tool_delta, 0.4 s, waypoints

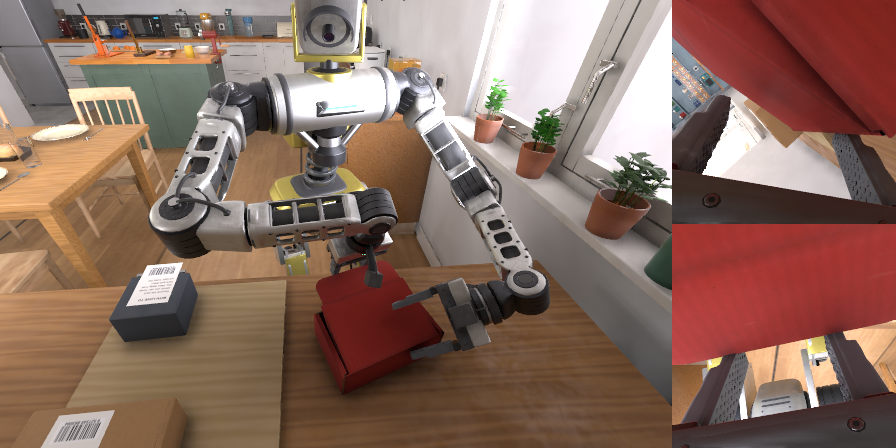R 31 459 473, -16 92 35, -91 0 -40, 58. L 134 475 330, -90 43 -6, 33 60 -73, 78. Base. Camera 564, 0 59 81, 100 -1 0

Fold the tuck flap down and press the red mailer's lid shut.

R537498501501533502501 L502496503506501496498 B500500500
